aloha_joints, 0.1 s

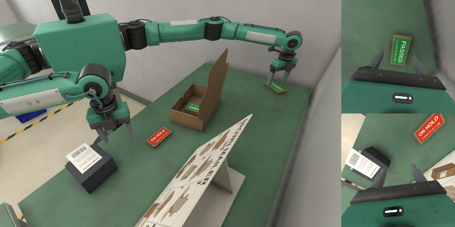R joints 95 17 -87 94 94 -93 90, 563 9 928, 0 0 -100, 22 97 0, 72. L joints 86 75 -92 39 94 -86 -46, 486 862 832, 0 -1 -100, 18 98 -1, 82. Torso joints 522. Base. Camera 981 32 1339, -70 28 -66, 43 90 -7
[1.502, 1.304, -1.609, 0.688, 1.643, -1.492, -0.803, 0.74, 1.650, 0.301, -1.525, 1.641, 1.648, -1.629, 1.570, 0.65, 0.522, 0.000, 0.000, 0.000]

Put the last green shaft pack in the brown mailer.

[1.501, 1.300, -1.609, 0.684, 1.642, -1.489, -0.803, 0.74, 1.650, 0.300, -1.525, 1.640, 1.648, -1.629, 1.569, 0.65, 0.522, 0.000, 0.000, 0.000]
